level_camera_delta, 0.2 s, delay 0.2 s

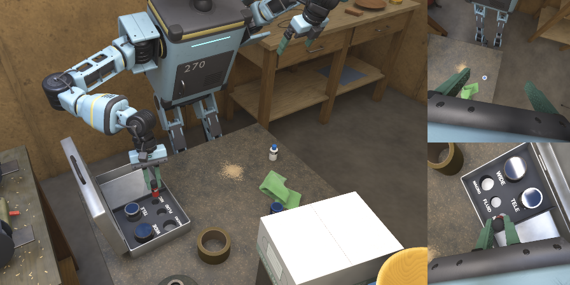R -195 815 756, 11 94 -32, -95 0 -32, 21. L 261 486 1054, -22 91 36, 85 1 52, 110. Base. Camera 930, 0 65 76, 100 0 0

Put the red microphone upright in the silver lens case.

R496522500500500500496 L500500500 B500500500
